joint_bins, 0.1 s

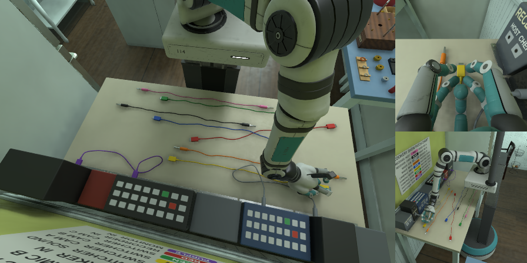R joints -38 70 98 -59 -49 156, 427 495 32, 0 82 -57, 59 -46 -66, 25, tips 0 -28 146, 27 -9 147, 8 10 146, 12 -17 93, -11 -4 146. Torso joints 856. Base. Camera 598 126 735, -39 -15 -91, -21 97 -7

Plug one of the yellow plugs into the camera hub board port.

128 131 126 128 128 127 40 128 128 128 128 128 128 128 128 128 128 128 128 128 128 128 128 128 128 128
